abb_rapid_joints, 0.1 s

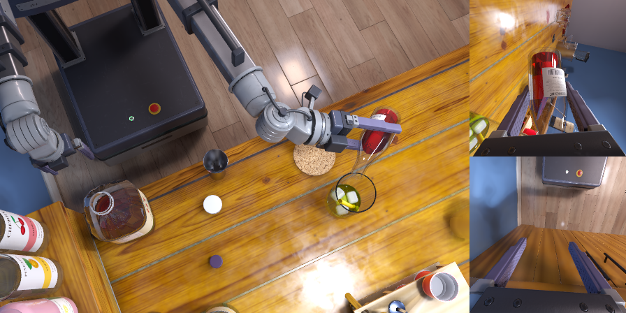R joints 0 35 35 0 -90 0, 520 -169 916, 0 0 -100, 0 100 0, 80. L joints 8 107 139 -70 -57 6, 794 463 1085, 43 85 -29, -14 38 91, 58. Torso joints 665. Camera 910 77 1978, -22 10 -97, 41 91 0
T_ROB_R: MoveAbsJ [0.0,34.7,34.7,0.1,-90.1,0.0], vmax, fine, tool0;
T_ROB_R: g_MoveTo 80.0;
T_ROB_L: MoveAbsJ [7.9,107.2,139.3,-69.6,-56.9,5.9], vmax, fine, tool0;
T_ROB_L: g_MoveTo 58.4;
Set_torso [665.3];

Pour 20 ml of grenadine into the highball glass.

T_ROB_L: MoveAbsJ [8.5,113.3,145.3,-71.8,-57.0,-0.1], vmax, fine, tool0;
T_ROB_L: g_MoveTo 46.0;
